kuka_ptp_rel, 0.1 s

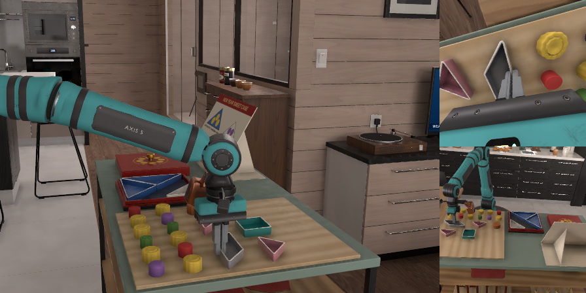R joints 3 13 95 0 71 -104, 779 -38 31, 0 0 -100, -98 -19 0, 3. Camera 666 -1063 512, 10 97 -23, 99 -10 1

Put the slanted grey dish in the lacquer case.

PTP_REL {A1 -0.12, A2 -0.18, A3 -0.63, A4 0.00, A5 0.80, A6 0.11}
GRIP(0.0)
